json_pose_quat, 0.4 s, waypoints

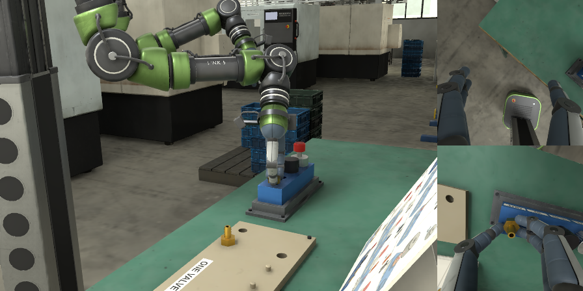R 491 -205 83, 0 0 -100, 21 98 0, 18, tips 0 -19 145, 12 16 146, -12 16 147. L 507 237 219, 37 7 -93, 8 -100 -4, 126, tips 0 75 145, 12 -74 147, -12 -74 147. Base. Camera 376 -1107 397, 0 97 -26, 100 -1 -3
{"right": {"position": [0.491, -0.205, 0.083], "rotation": [0.001, 0.103, 0.995, 0.000], "gripper": 0.018, "thumb": [0.000, -0.019, 0.145], "index": [0.012, 0.016, 0.146], "middle": [-0.012, 0.016, 0.147]}, "left": {"position": [0.507, 0.237, 0.219], "rotation": [0.029, -0.981, -0.037, -0.190], "gripper": 0.126, "thumb": [0.000, 0.075, 0.145], "index": [0.012, -0.074, 0.147], "middle": [-0.012, -0.074, 0.147]}, "base": [0.000, 0.000, 0.000]}

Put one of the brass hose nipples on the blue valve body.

{"right": {"position": [0.490, -0.206, 0.082], "rotation": [0.000, 0.246, 0.969, -0.004], "gripper": 0.003, "thumb": [0.000, -0.009, 0.142], "index": [0.012, 0.009, 0.144], "middle": [-0.012, 0.008, 0.144]}}
